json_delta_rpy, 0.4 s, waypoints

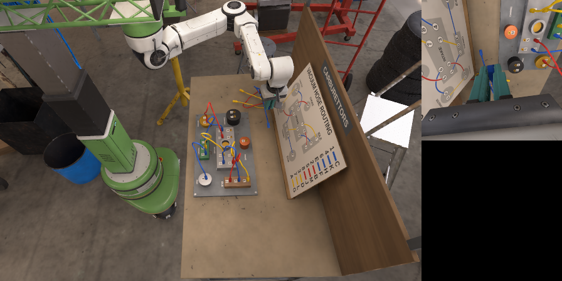R 790 -99 332, -3 13 -99, -98 -18 0, 12. Base. Camera 593 -786 1125, -5 55 -84, 100 0 -7

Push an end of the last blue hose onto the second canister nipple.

{"arm": {"position": {"x": -45.9, "y": 71.2, "z": -102.0}, "rotation": {"roll": 22.0, "pitch": 5.4, "yaw": 15.6}, "grip": 0.00}}
